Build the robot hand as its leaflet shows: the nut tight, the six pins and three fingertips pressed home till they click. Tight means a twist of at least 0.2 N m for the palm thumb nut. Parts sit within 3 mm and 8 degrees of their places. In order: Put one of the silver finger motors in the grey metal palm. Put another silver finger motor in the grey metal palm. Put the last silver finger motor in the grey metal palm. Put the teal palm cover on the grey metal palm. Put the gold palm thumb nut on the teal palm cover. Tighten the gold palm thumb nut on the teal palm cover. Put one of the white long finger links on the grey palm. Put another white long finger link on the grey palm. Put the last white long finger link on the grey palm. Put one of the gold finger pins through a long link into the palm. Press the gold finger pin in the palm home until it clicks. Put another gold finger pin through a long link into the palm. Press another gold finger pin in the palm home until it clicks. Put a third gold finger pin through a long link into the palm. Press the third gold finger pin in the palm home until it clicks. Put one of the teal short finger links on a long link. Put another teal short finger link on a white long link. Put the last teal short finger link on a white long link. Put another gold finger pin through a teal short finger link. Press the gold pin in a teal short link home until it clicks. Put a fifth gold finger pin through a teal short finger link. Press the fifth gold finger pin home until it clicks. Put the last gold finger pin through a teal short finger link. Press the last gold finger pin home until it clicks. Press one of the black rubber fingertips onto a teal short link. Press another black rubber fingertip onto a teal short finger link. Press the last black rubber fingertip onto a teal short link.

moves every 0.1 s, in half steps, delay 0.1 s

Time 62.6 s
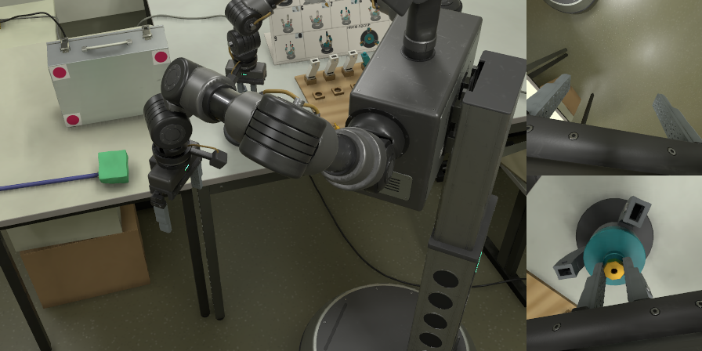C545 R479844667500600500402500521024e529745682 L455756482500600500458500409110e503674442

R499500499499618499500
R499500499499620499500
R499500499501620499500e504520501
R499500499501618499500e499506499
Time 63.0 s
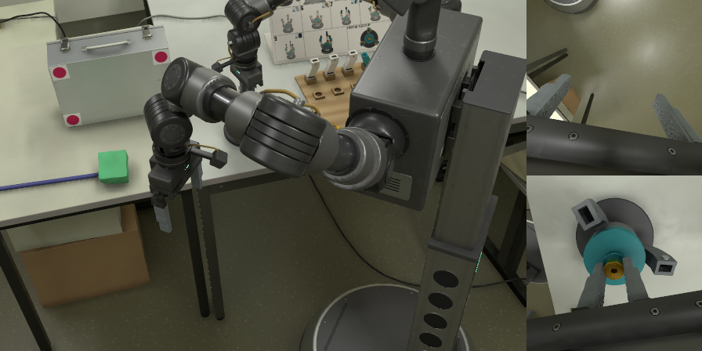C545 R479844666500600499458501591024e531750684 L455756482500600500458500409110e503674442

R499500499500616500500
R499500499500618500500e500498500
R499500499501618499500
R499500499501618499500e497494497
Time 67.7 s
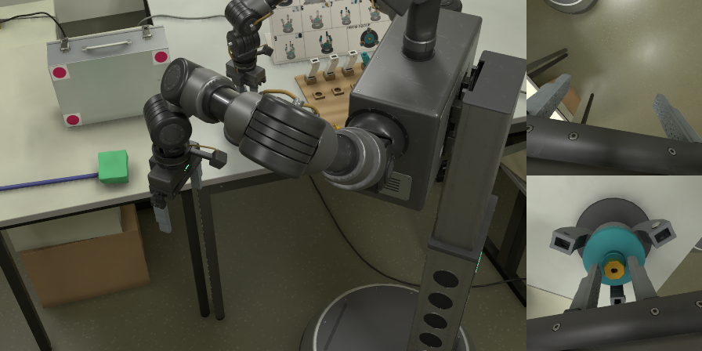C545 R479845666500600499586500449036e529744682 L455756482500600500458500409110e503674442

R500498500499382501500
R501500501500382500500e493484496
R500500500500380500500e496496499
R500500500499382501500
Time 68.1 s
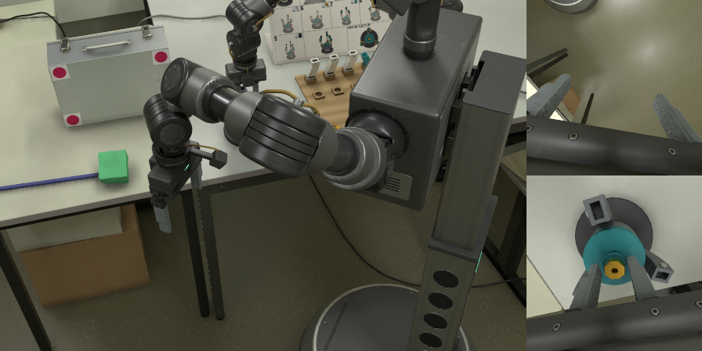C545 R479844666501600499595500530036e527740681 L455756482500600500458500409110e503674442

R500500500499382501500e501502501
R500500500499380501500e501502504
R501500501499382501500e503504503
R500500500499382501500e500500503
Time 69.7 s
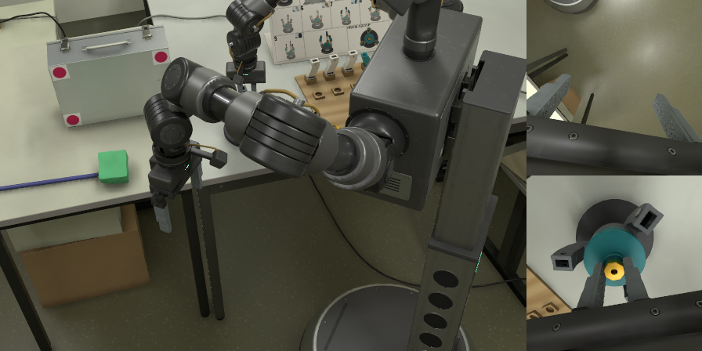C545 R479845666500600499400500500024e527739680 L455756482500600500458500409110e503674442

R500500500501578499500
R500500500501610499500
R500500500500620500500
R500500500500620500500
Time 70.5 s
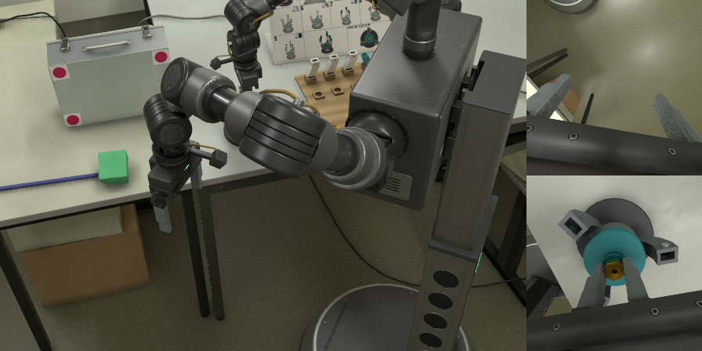C545 R479845666500600499485501599024e530748683 L455756482500600500458500409110e503674442

R501500499501622499500
R501500499501620499500e503514500
R500500497501622499500e497502497
R500500497501622499500e501500499
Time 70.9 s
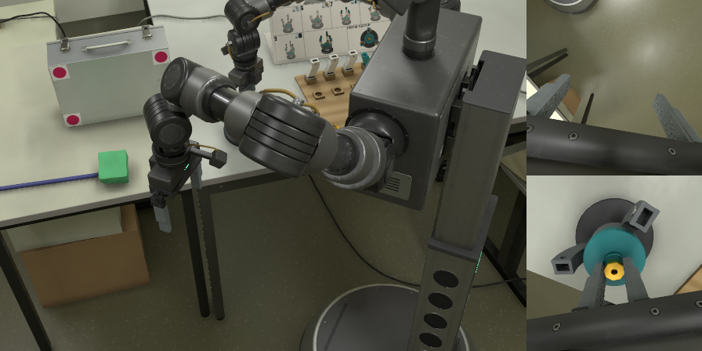C545 R479845667500600499565501576024e532753684 L455756482500600500458500409110e503674442

R500500497501622499500e497498497
R500500497500622497500
R500500497500622497500e496498496
R500500497501622499500e497494497
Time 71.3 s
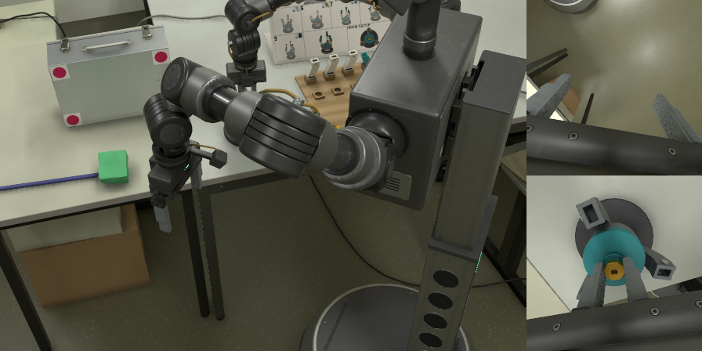C545 R479845667500600499600500499024e532753684 L455756482500600500458500409110e503674442

R500500497501620499500e497498497
R500500497500620497500e500500497
R499500499499620499500e499502499
R499500499500622500500e500502500
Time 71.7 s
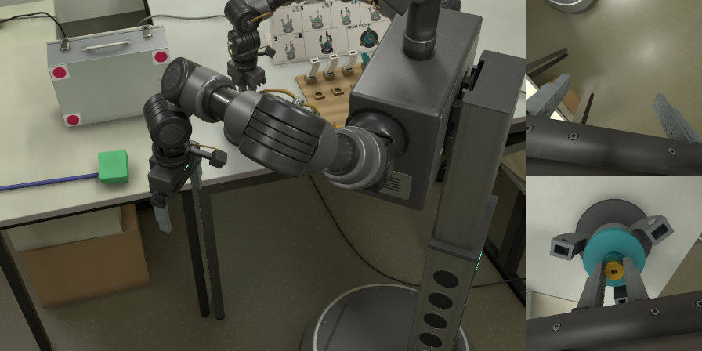C545 R479845667500600500564500424024e532752684 L455756482500600500458500409110e503674442

R499500499500622500500e496502499
R499500499500622500500e496496499
R499500499501622499500
R499500499501622499500e500516497
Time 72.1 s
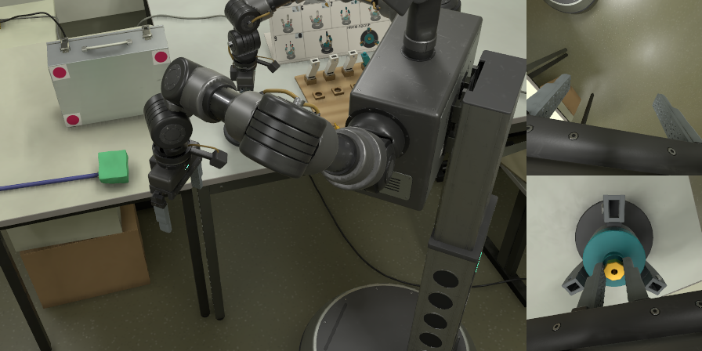C545 R479845666500600500485500401024e532752684 L455756482500600500458500409110e503674442

R499500499500622500500
R499500499500592500500
R499500499500546500500
R499500499500512500500
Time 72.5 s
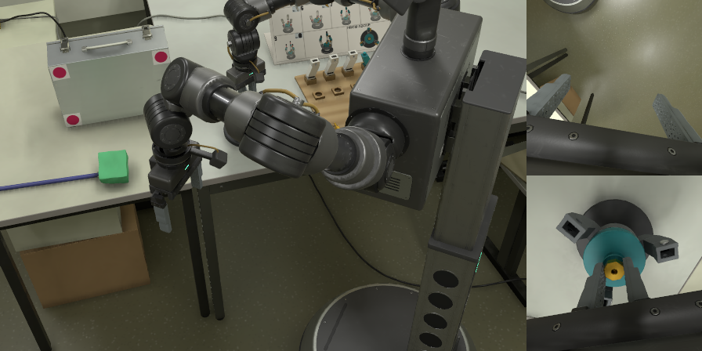C545 R479845666500600500423500437024e532756684 L455756482500600500458500409110e502674442

hold
R500500500500500500512
hold
hold
R500500500
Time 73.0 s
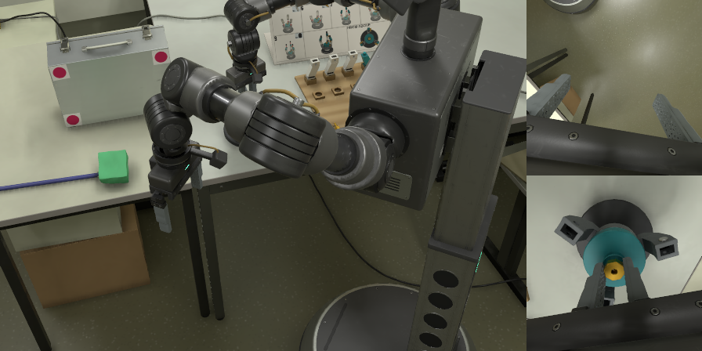C545 R479845666500600499421500438030e533757684 L455756482500600500458500409110e502674442

hold
R500500500500470500500
R500500500500424500500e496482499
R500500500499392501500
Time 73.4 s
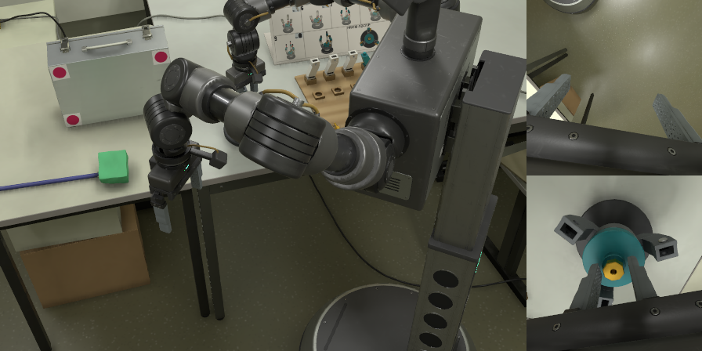C545 R479845666500600500426500433036e532756684 L455756482500600500458500409110e503674442

R500498500499382501500
R501498499499380501500e494474500
R500500500500382500500
R500500500500382500500
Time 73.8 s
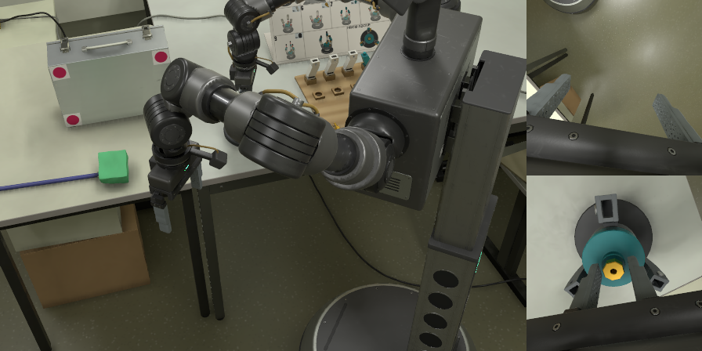C545 R479845666500600499496499400036e531752684 L455756482500600500458500409110e503674442

R500498500500382500500e490470493
R500500500499380501500
R500498500499380501500
R501500501499382501500
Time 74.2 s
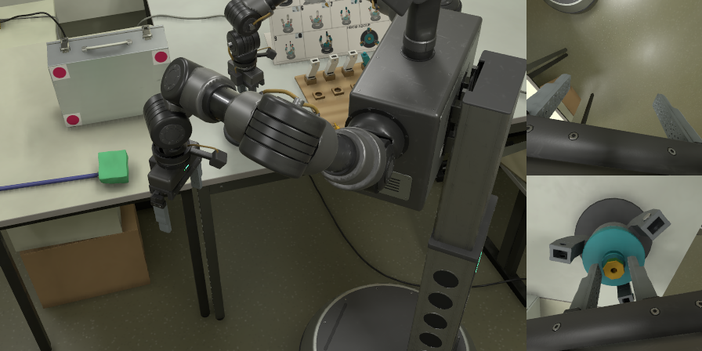C545 R479845666500600499573499431036e529746682 L454756482500600500458500409110e503674442

R500500500500382500500
R500500500500382500500e487472488
R500498500499382501500e494480494
R500498500499382501500
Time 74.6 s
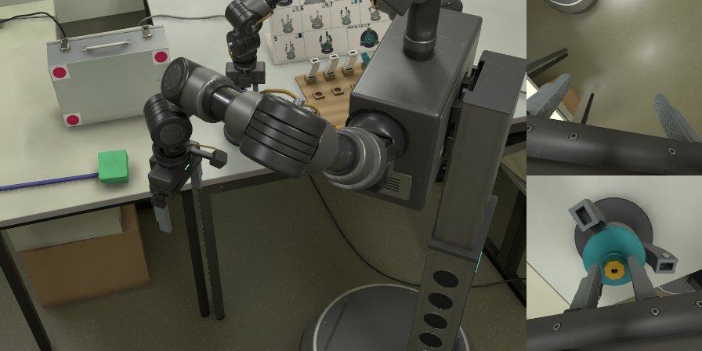C545 R479845666501600499600500508036e528741681 L455756482500600500458500409110e503674442

R501500501499380501500e501500501
R500500500499382501500e501504501
R501500501499380501500
R500500500500380500500e496498499
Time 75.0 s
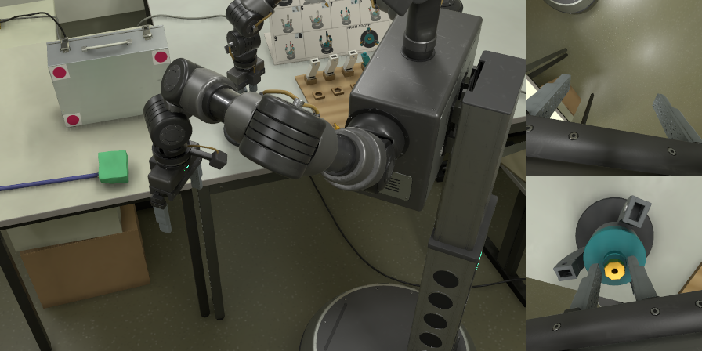C545 R479845666500600499560501580036e528740681 L455756482500600500458500409110e503674442

R500500500500382500500e499504501
R500500500499382501500e501502504
R500500500499382501500e500498503
R500500500499380501500e500500503
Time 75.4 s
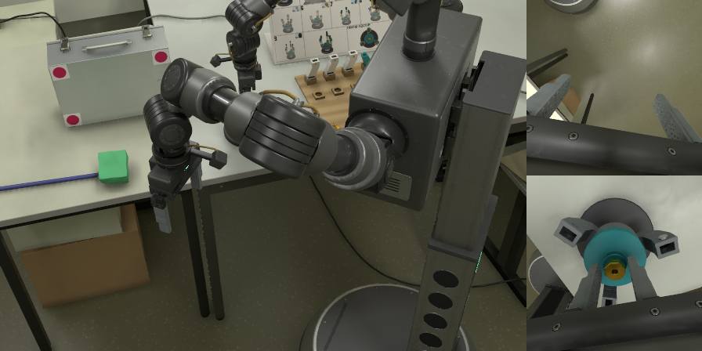C545 R479845666501600499480501598036e527740680 L455756482500600500458500409110e503674442

R500500500499380501500e501504501
R500498500499380501500e501500501
R500500500500380500464
R500500500500410500500e496492499
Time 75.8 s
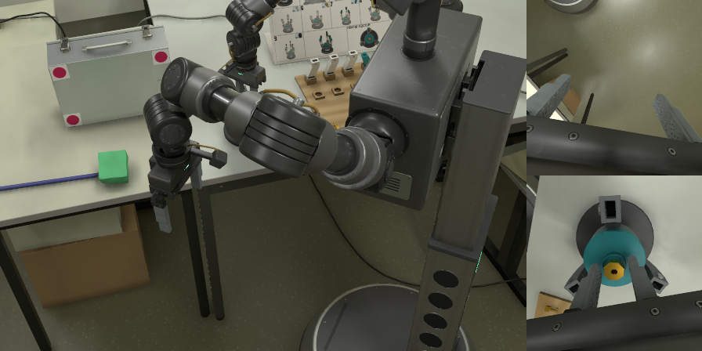C545 R479845666500600499413501550036e527740681 L455756482500600500458500409110e503674442

R500498500500456500500
hold
hold
R499498501500530500500
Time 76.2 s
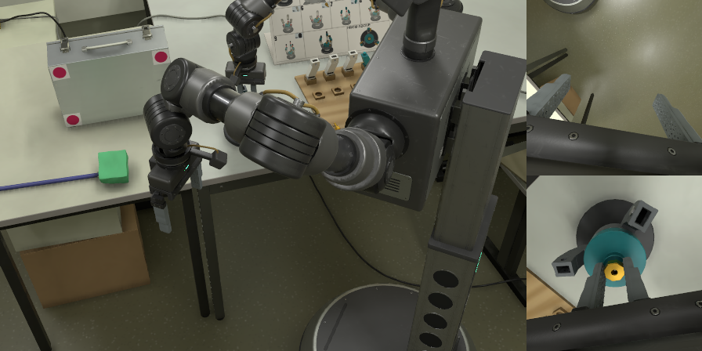C545 R479845666501600499401501511024e527739680 L455756482500600500458500409110e503674442

R499498501500576500500
R499498501500608500500
R500498500501620499500
R501498501501620499500
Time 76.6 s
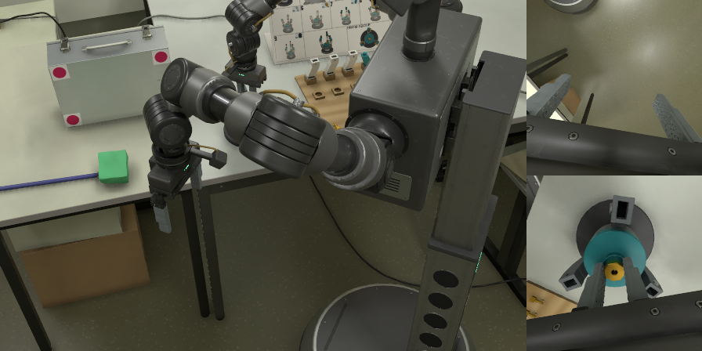C545 R479845666501600499415501553024e528742681 L454756482500600500458500409110e503674442

R501498501501620499500
R500500500501618499500
R501500499501620499500
R501500499501620499500e504516501
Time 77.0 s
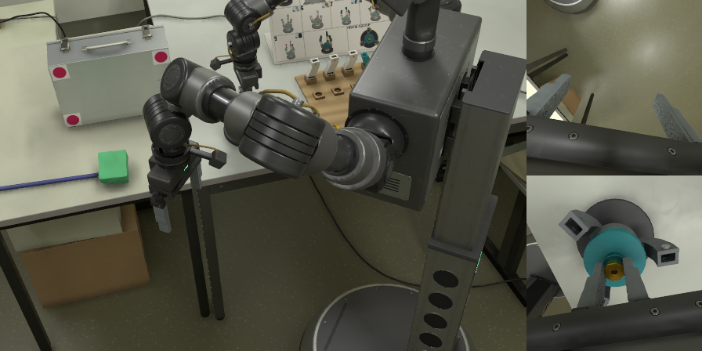C545 R479845666500600499483501599024e530748683 L454756482500600500458500409110e503674442

R501500499501620499500
R501500499501620499500
R501500499501620499500e504514501
R503500497501620499500
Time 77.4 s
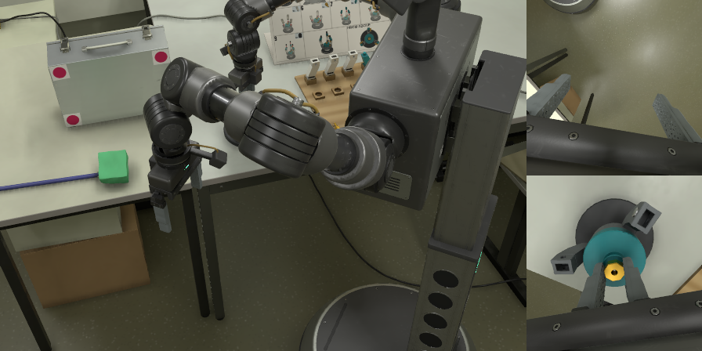C545 R479845667500600499563501577024e532752684 L454756482500600500458500409110e502674442

R500500497501618499500e501500499
R500500497501620499500e497498497
R500500497500618497500e496494496
R500500497500618497500
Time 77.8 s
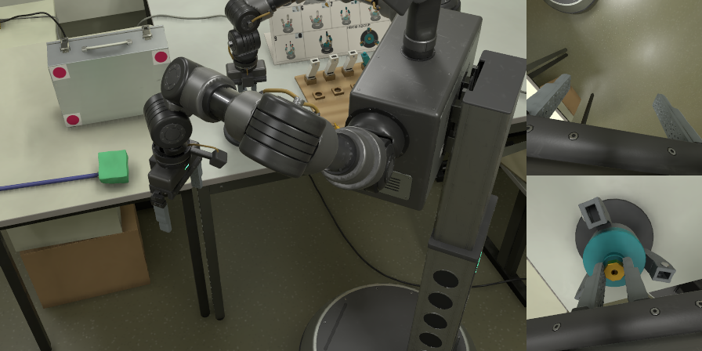C545 R479845667500600500600500503024e532753684 L455756482500600500458500409110e503674442

R500500497500620497500e496496496
R499500496500620500500
R499500496501620499500e496494496
R497500497501620499500
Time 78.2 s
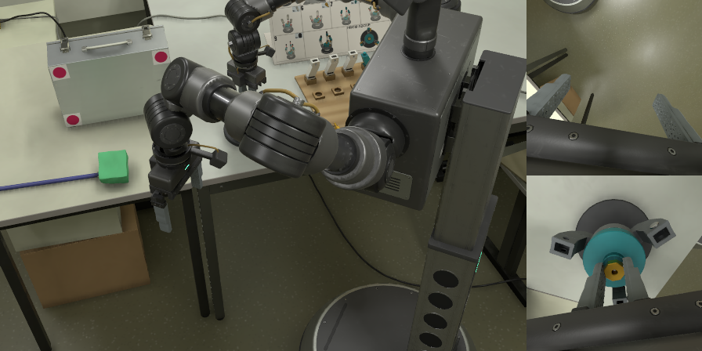C545 R479845667500600500569500427024e532753684 L455756482500600500458500409110e502674442

R497500497500618500500e494496497
R499500499500620500500
R499500499500620500500e497496500
R499500499500618500500
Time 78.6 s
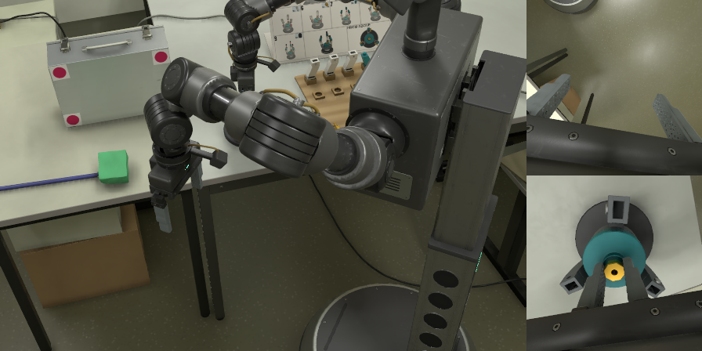C545 R479845666501600500490500400024e532753684 L455756482500600500458500409110e502674442

R497500500501618499500
R497500500501592499500e504512499
R497500500500546500500
hold
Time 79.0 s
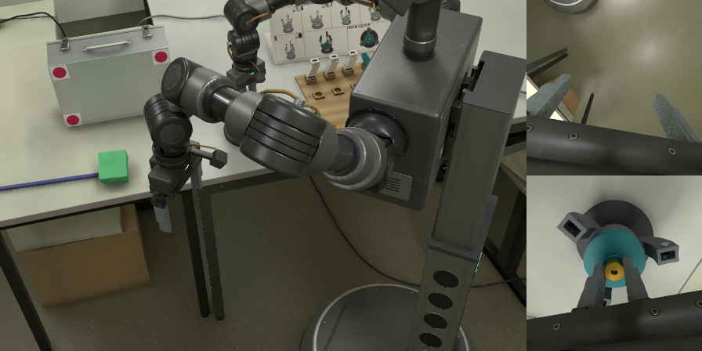C545 R479845666501600499423500436024e532755684 L455756482500600500458500409110e503674442

hold
R499500501500500500512
hold
hold
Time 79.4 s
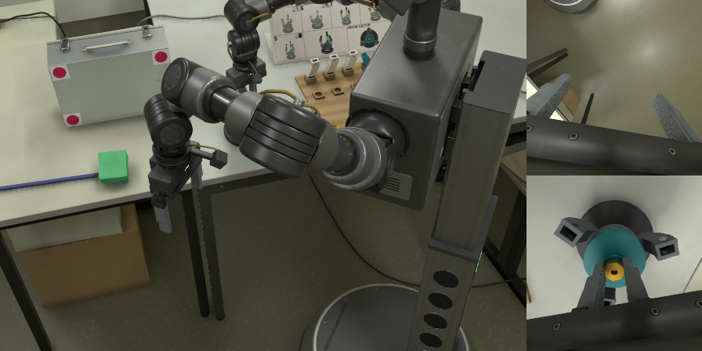C545 R479845666501600499420500440027e532755684 L455756482500600500458500409110e503674442

hold
hold
R501498499501470501500
R500498500501424501500
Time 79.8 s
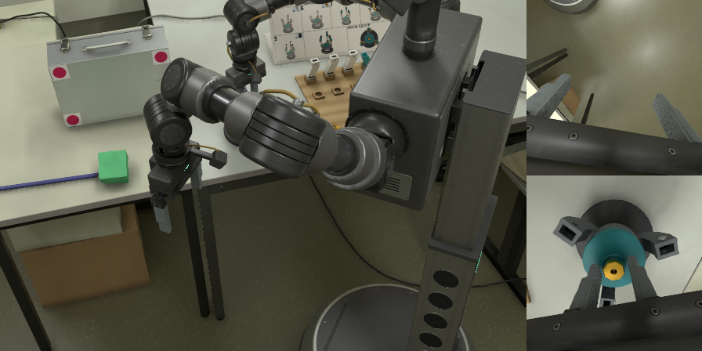C545 R479845666501600499421500439036e532755684 L455756482500600500458500409110e503674442

R500500500500392500500
R500500500497382500500e491476497
R500500500499380501500
R500498500499382501500
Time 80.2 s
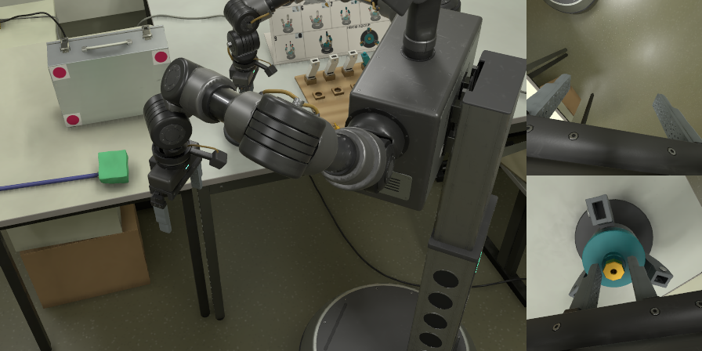C545 R479845666501600499473500404036e531752683 L455756482500600500458500409110e503674442

R501500499500382500500e490474493
R500500500500382500500
R500500500499380501500
R500500500499380501500
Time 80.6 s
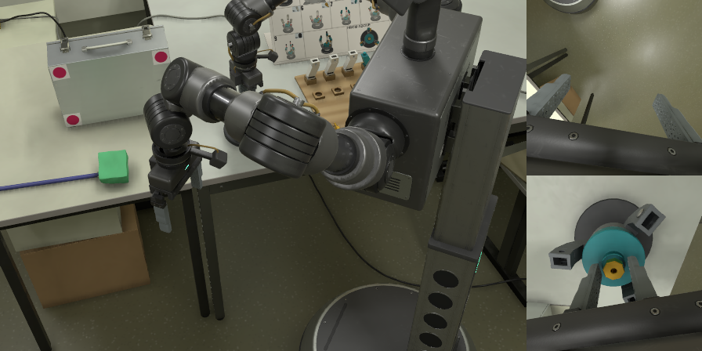C545 R479845666500600500563499423036e529747682 L455756482500600500458500409110e503674442

R500498500499384501500e491470492
R500498500500384500500
R500498500500380500500
R500500500499380501500e497490497
